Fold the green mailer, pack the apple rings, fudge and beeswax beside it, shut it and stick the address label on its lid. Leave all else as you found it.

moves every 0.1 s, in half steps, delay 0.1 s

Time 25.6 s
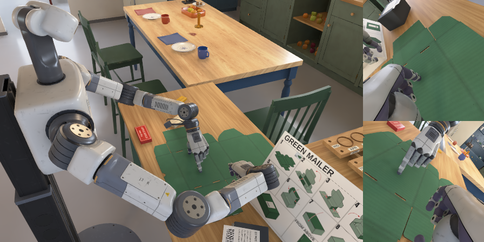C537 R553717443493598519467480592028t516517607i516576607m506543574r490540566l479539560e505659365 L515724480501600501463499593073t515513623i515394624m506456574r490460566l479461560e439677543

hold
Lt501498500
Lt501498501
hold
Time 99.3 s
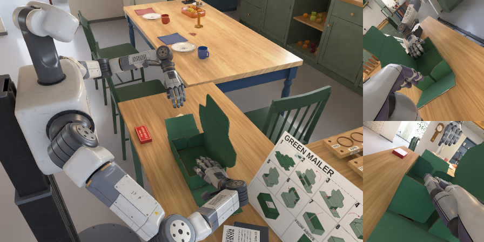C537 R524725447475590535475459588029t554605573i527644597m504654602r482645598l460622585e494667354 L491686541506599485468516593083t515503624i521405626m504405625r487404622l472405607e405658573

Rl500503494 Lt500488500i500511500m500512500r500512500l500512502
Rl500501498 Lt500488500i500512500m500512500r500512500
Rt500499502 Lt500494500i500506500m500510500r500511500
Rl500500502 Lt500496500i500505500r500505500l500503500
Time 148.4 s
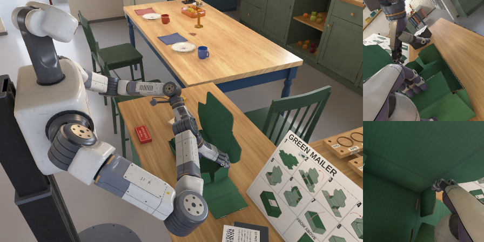C537 R523707456487599498598513514096t479492614i521630607m507635607r488631605l469625583e504664370 L505707499513596474462529588051t515486624i521421626m504420625r488420622l473418609e416675560

R489518494501500497500e495502489
R489520494500500496500m500499501
R490518498501500493500 L500530504
R493518499502500488500t499499500 L502524505502498505500i500500499m499507501
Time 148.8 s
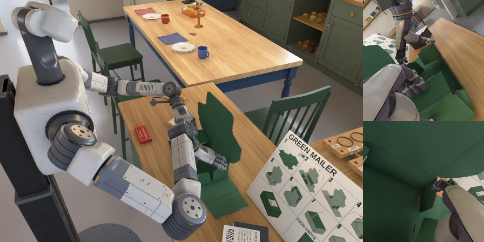C537 R520710454491600499599509514096t478491613i521630607m507635607r488631605l469625583e502665368 L505707499513596474462529588050t515486624i521422626m504420625r488420622l473418609e416675560

R498518501502500488500t500499500 L503518507499498503500
R503514501502500490500t501500501 L506510508496498502500i500499500
R503510503501500493500t500502501m499500500 L508504508496498502500
Rt501503502 L507502506
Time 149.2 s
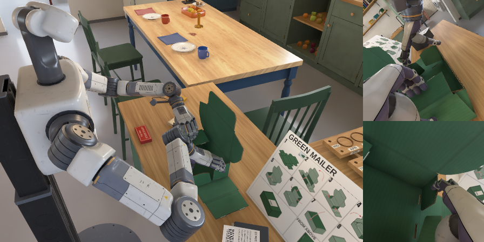C537 R520712454498600500599502514096t478487612i521630607m506635607r488631605l469625583e501667367 L505707500514594470462533586050t515486624i521421625m503422627r488420622l473418609e415676559

R503504501t500503501m501499501
Lm500503499
Lm501502499
Lm501501499
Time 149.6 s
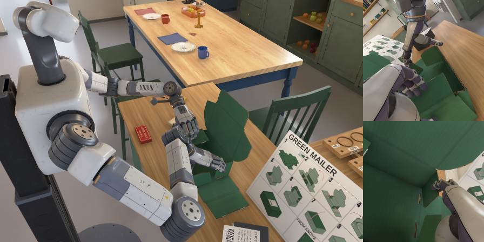C537 R520713454498600500599502514096t478487612i521630607m507635608r488631605l469625583e501667367 L505707500514594470462533586049t515486624i521421625m503424626r488420622l473418609e415676559

Lm501500499
R500500500
R500486500t501503502 Lm501500500
R503470501 Lm500499500
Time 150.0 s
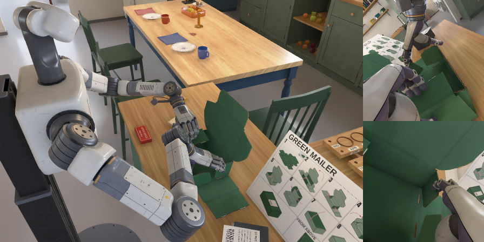C537 R520712454498600499599502514096t478488613i521629607m507635608r488631605l469625583e501667367 L506707500514595470461533586049t515486624i521421625m504423625r488420622l473418609e415676559

R511462506500500504500t499498499m501500500
R518464512500500509500 Lm500499500
R524470516499500513500 Lm500498501
R528478518497500514500
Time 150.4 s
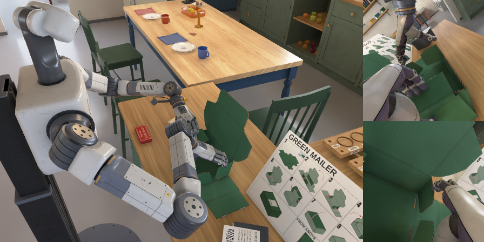C537 R523705456493600499599507514096t478486612i521629607m508635608r488631605l469625583e504664370 L506707500514595471461533586050t515486624i521421625m504422625r488420622l473418609e415676559

R521486513498500510500 Lm500498501
R509496505500500504500
hold
hold
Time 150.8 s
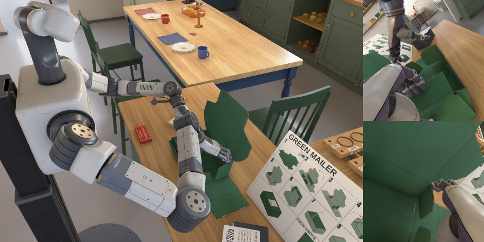C537 R525703458488599498598512513096t478486612i521629607m508635608r488631605l469625583e505662372 L506707500514595471461532586050t515486624i521421625m504421625r488420622l473418609e415676559

hold
R496508502499504503500e502498504
R495516502499506503500
R496520502499506503500
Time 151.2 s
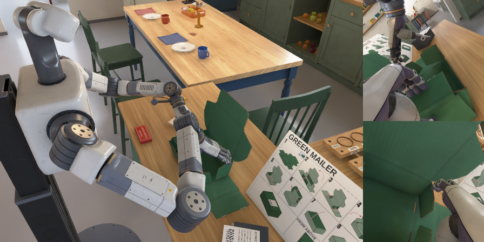C537 R525704458487599498598513511096t478486612i521629607m508635608r488631605l469625583e505662372 L505707500514595470461533586051t515486624i521421625m504421625r488420622l473418609e415676559

R497520499
R497516497
R494514496
R489514496
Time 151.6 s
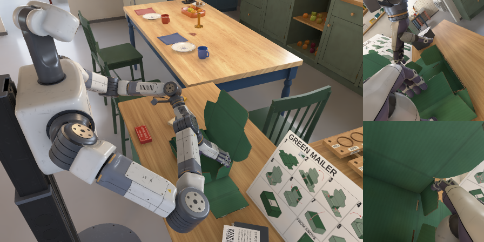C537 R524707458487599499599513510096t478486612i521629607m507637606r488631605l469625583e504664372 L505707500514595470461533586051t515486624i521421625m504420625r488420622l473418609e415676559

R487514495
R486516493501500502500
R485520491500500500500
R485522491499500498500
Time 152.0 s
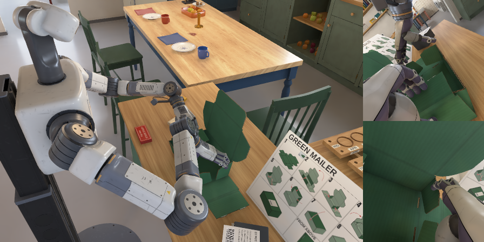C537 R522708457490600499599510510096t478486612i521629607m508641603r488631605l469625583e503665371 L505707500514595470461533586051t515486624i521421625m504420625r488420622l473418609e415676559

R486524493498500496500
R489526496500500496500
R495524498499500494500
R497522499499500498500
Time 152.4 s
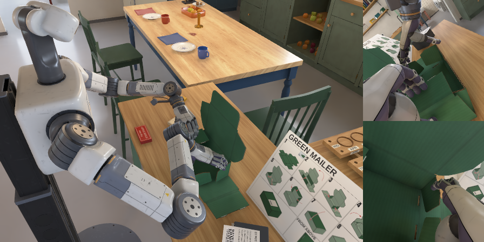C537 R520711456498600500600502510096t478486612i521629607m508642602r488631605l469625583e502667370 L505707500514595470461533586051t515486624i521421625m504420625r488420622l473418609e415676559

R497516499499500503500
hold
hold
R499512498
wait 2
Rt502502502 Lm501501500
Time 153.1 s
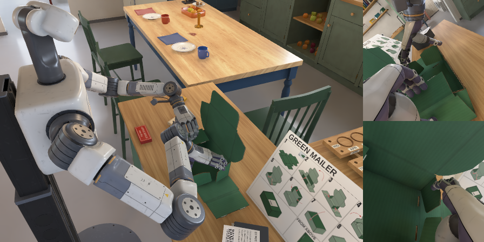C537 R520711456501600500600499510096t477486612i521629607m508642602r488631605l469625583e502668370 L505707500514595471461533586051t515486624i521421625m504420625r488420622l473418609e415676559

Rt503508505
Rt506517508
Rt509527509 Lm500501500
Rt511534509
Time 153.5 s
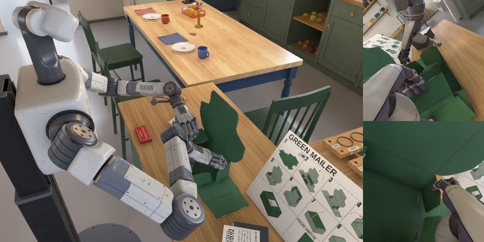C537 R520711456500600500600500510096t481497617i521629607m508642602r488631605l469625583e502667370 L505707500514595471461532586051t515487624i521421625m505421625r488420622l473418609e415676559

Rt512531506 Lm499500500
Rt507516503 Lt500499501
Rt501494500 Lt500498501
hold
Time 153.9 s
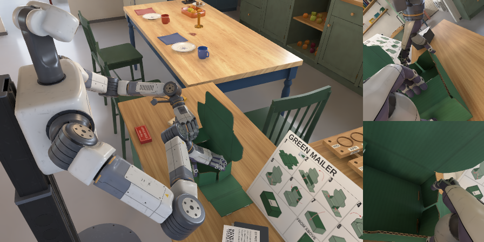C537 R520712456499600500600501510096t488519622i521629607m508641603r488631605l469625583e502667370 L505707500513595471461532586052t515487625i521421625m504421625r488420622l473418609e415676559

R500510500500500504500t493472493
Rt492469489 Lt501497500
Rt492473488
Rt496488494 Lt501497499
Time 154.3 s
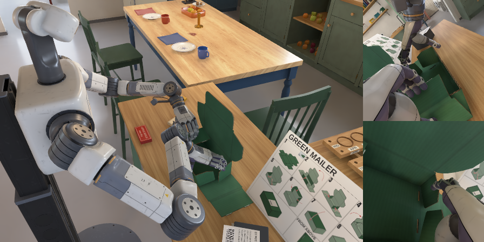C537 R520712456500600500600500510096t480487614i521629607m508641603r488631605l469625583e501668370 L505707500513595471461532586051t515487625i521421625m504421625r488420622l473418609e415676559

Rt504514504
Rt505518505 Lt500497499
hold
Rt500499501
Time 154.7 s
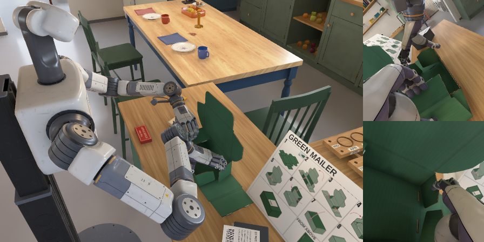C537 R520712456500600500600500510096t482498616i521629607m508641603r488631605l469625583e501668370 L505707500514595471461532586050t515486624i521421625m504421625r488420622l473418609e415676559

Rt500492500
hold
Rt500495499
hold
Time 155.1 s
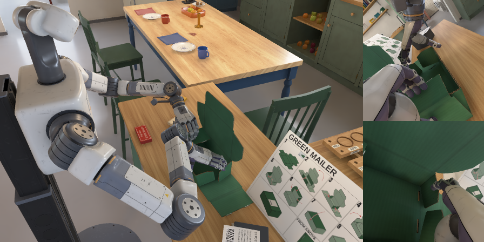C537 R520712456500600500600500510096t482491616i521629607m508640603r488631605l469625583e501668370 L505707500513595471461532586050t515486624i521421625m504421625r488420622l473418609e415676559

hold
hold
Rt502513502 Lt499497500
Rt503515503
Rt502511503
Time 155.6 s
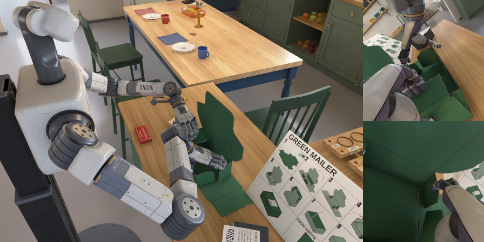C537 R520712456500600500600500510096t483497616i521629607m508641603r488631605l469625583e501668370 L505707500514595471461532586050t515486624i521421625m504421625r488420622l473418609e415676559

Rt500494500
Rt500491499 Lt500498501
hold
Rt500498499
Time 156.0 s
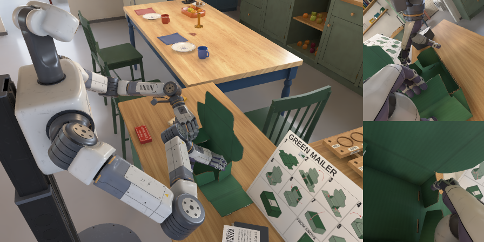C537 R520712456500600500600500510096t483491616i521629607m508640604r488631605l469625583e501668370 L505707500513595471461532586050t515486625i521421625m504421625r488420622l473418609e415676559

hold
Rt500501500 Lt500497499
hold
hold
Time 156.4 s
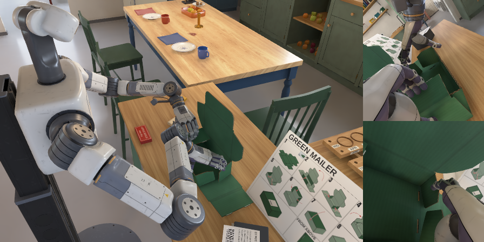C537 R520712456500600500600500510096t483492616i521629607m507640604r488631605l469625583e501668370 L505707500514595471461532586050t515485625i521421625m504421625r488420622l473418609e415676559

Rt518504507
Rt519503507
Rt518503505 Lt499498500
Rt515501503
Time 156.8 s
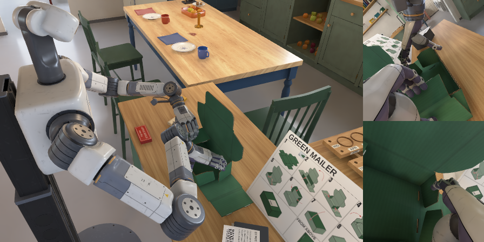C537 R520712456500600500600500510096t497492621i521629607m508641603r488631605l469625583e501667370 L505707500514595471461532586050t515486624i521421625m504421625r488420622l473418609e415676559

Rt510501502 Lt500498500
Rt504502502m500494505
Rt502502501m501493505
Rm503493505
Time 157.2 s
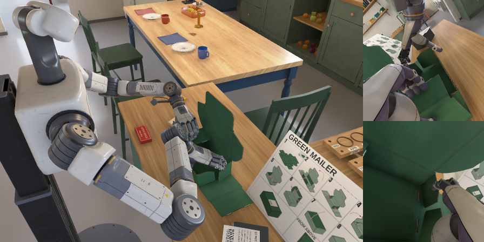C537 R520712456500600500600500510096t504492622i521629607m508640604r488631605l469625583e501667370 L505707500514595471461532586050t514486624i521421625m504421625r488420622l473418609e415676559

Rt503502501
hold
Lt501498500
hold
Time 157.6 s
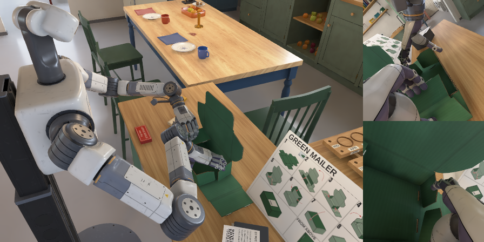C537 R520712456500600500600500510096t504492622i521629607m510640604r488631605l469625583e501668370 L505707500514595471461532586050t514486624i521421625m504421625r488420622l473418609e415676559

hold
R500510500497500508500 Lt501498499
R500508500498500510500
R500508500496500511500
R500508500497498512500t519499501 Lt501498500
R500508500497498512500t518499501
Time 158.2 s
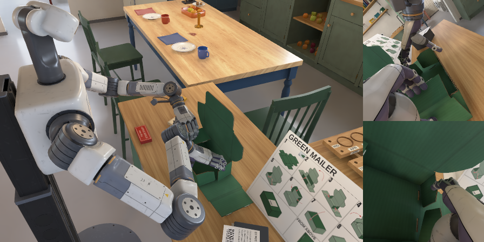C537 R520711456498600499600502509096t506492623i521629607m511640604r488631605l469625583e502667370 L505707500514595471461532586050t515486624i521421625m504421625r488420622l473418609e415676559

R500508500497500512500t515499501
R500510500496500511500t508501501m501493505
Rm503493506
R500512500t506502500m505492506
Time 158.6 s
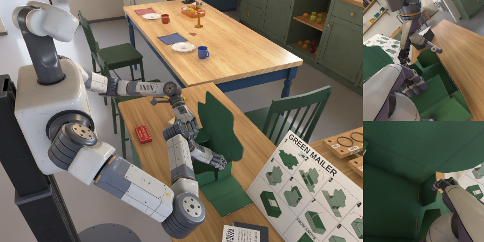C537 R520711456496600498599505510096t523489623i521629607m511640603r488631605l469625583e502667371 L505707500514595471461532586050t515486624i521421625m504421625r488420622l473418609e415676559

Lt501498501
hold
hold
Rt501503502 Lt501497500
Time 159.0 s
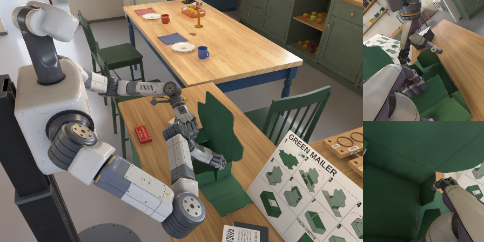C537 R520711456496600498599504510096t526488623i522629607m514640604r488631605l469625583e502667371 L505707500514595471461532586050t515486625i521421625m504421625r488420622l473418609e415676559

Rt500508502
Rt504508502
Rt506506501
Rt510503500
Rt510502499
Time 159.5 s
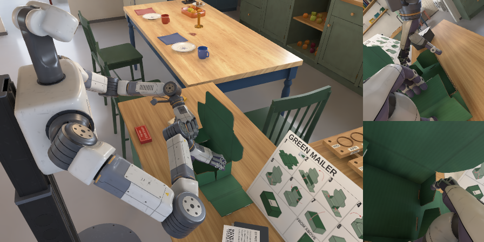C537 R520711456496600498599505510096t528492624i522629607m514640604r488631605l469625583e502667371 L505707500514595471461532586050t515485625i521421625m504421625r488420622l473418609e415676559

hold
Lt501498499
hold
hold
R501512502498502510500 Lt500499500
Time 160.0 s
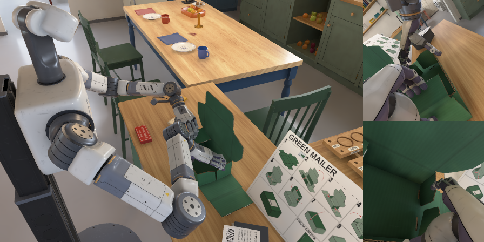C537 R520711456496600498599504510096t535492623i522629607m514640604r488631605l469625583e502667371 L505707500514595471461532586050t515485624i521421625m504421625r488420622l473418609e415676559

R500512504498506510500 L504504500
R501512506499508507500 L508510503503498501500
R501514506499508507500 L512516503506496504500
R502512504 L515520504509494505500
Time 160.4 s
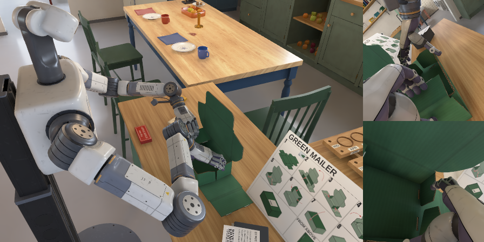C537 R520711457496600498600505506096t535492623i522629608m515640604r488631605l469625583e502668373 L506709500513595473460530586050t515486624i521421625m504421625r488420622l473418609e416676559

R501512502t500503501 L515518504509496505500
Rt499503501 L511514504t500498500
hold
Rt499502501
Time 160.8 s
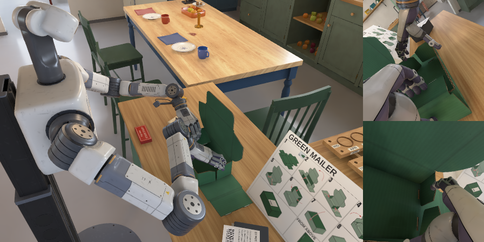C537 R520711457495600498600505505096t533492623i522629608m515640604r488631605l469625583e502668373 L508711501511597477458526587050t515486624i521421625m504421625r488420622l473418609e418676558

hold
Rt501502501
hold
hold
L504502498t499499500
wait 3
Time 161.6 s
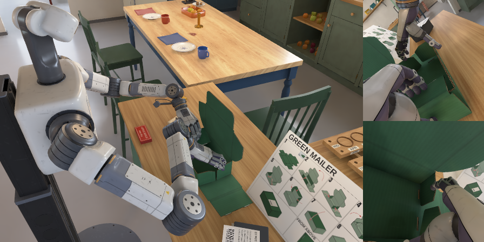C537 R520711457495600498600505505096t533492623i522629608m515640604r488631605l469625583e502668373 L508711501512597477458526587050t515486624i521421625m504421625r488420622l473418609e418676558

L510516502509502505500t500499500i500505500m500505500r500505500l500506500
L515530504517504508500
L513536505522502510500t500500501i500505500m500499500r500505500l500506500
L504534505523500512500t500500501i500505500m500497500r500505500l500506500
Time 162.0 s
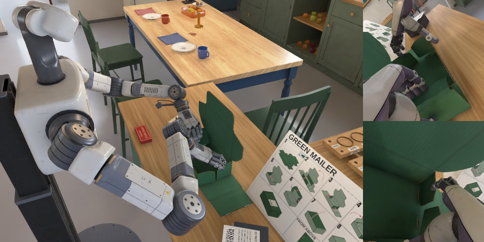C537 R520711457495600498600505505096t533492623i522629608m515640604r488631605l469625583e502668373 L509715502507599486458516590046t515486624i521425625m504424625r488425622l473424609e422675557

L500528504522500510500t500492499i500504499m500503499r500506500
L501522506519500509500
L500516509513500505500t500492499i500503500m500506500r500503500l500502500
L499510507508500503500t500495499i500503500m500504500l500502500
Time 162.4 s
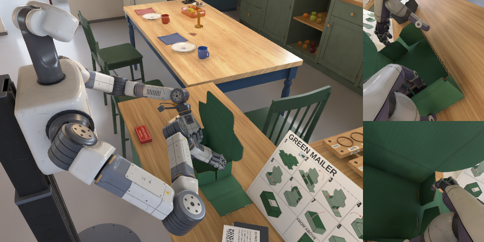C537 R520711457495600498600505505096t533492623i522629608m515640604r488631605l469625583e502668373 L509720503501600499458502591036t515478624i521429625m504427625r488430622l473429609e425673557

L498506510i500503500m500503500l500503500
L498504510t500495500i500504500m500504500r500501500l500504500
L498502510t500495500i500505500r500502499
L500502509t500494499i500506499m500504499l500503500
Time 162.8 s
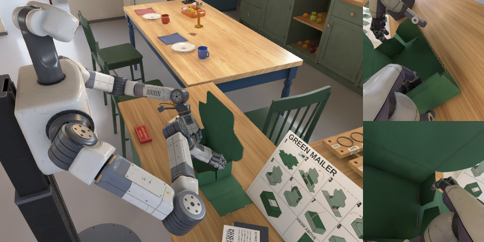C537 R520711457495600498600505505096t533492623i522629608m515640604r488631605l469625583e502668373 L508720505501600500458500591027t515473624i521432625m504431625r488431622l473433609e425673557

L499502507t501493498i500507498m500505499l500503500
L499502507t501493498i500508498m500505499l500503500
L501500506t501494499
Lt500494499i500506499m500503500l500502500
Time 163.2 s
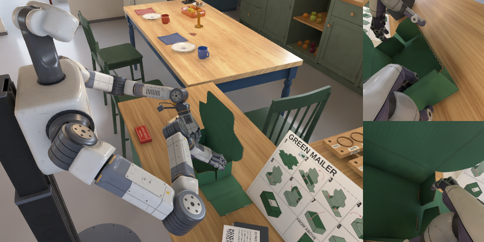C537 R520711457495600498600505505096t534492623i522629608m515640604r488631605l469625583e502668373 L507721506501600500458500591014t516465622i521437624m504436624r488432621l473436609e424673558

Lt500494499i500506499m500503500l500502500
Lt500494499i499507499m500504500l500503500
Lt500494498i499508498m500505499r500501500l500503500
Lt500492498i499509498m500505499l500503500
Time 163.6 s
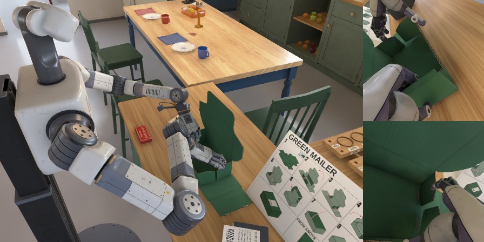C537 R520711457495600498600505505096t534492623i522629608m515640604r488631605l469625583e502668373 L507720506501600500458500591006t516461621i520441624m504440624r488433621l472439609e424673558

Lt501491497m500505499l500503500
Lt501489496i500510497r500501500l500501500
L501502502t501487495i500511496m501506498
Lt502486494i500512496r500501500l501501500
Lt502484494m501507498r500501500
L501502502500502500500t502484493i499513495r500502500
L501502502500508500500t502482492i499514495m500508497
R499500498e506490499 L501502502499512503500t502481492i499515495r500502500l500502499
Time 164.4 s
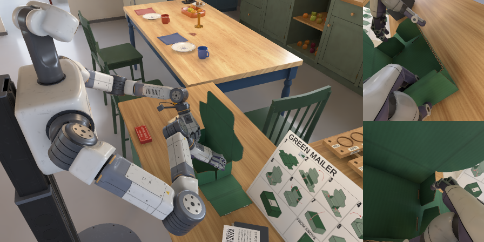C537 R520711457495600498600505505096t534492623i522629608m515640604r488631605l469625583e502668373 L507720506501600500459500591004t516460622i521441625m504441625r488435621l473440609e424673558

R497476497 L501502502499512503500t502480491i500516494m500509496r500502500
R491452500500496504500t493503501 L501502502500510500500t502479490i499517493
R483436505502492495500t494502501 Lt502477490i499518493m500509497r500502500
R470438511504484485500 L493502499t502476489r500502500
